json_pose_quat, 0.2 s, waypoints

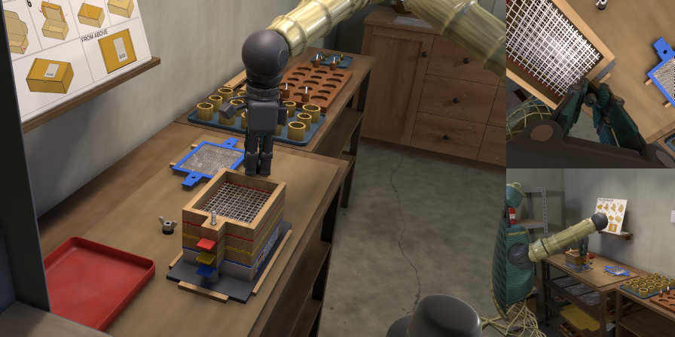R 674 39 163, 0 -1 -100, 46 -89 1, 20. Base. Camera 357 951 675, 30 -83 -48, -93 -37 6
{"arm": {"position": [0.674, 0.039, 0.163], "rotation": [0.004, 0.971, 0.238, -0.001], "gripper": 0.020}, "base": [0.000, 0.000, 0.000]}

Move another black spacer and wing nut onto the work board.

{"arm": {"position": [0.674, 0.039, 0.162], "gripper": 0.000}}
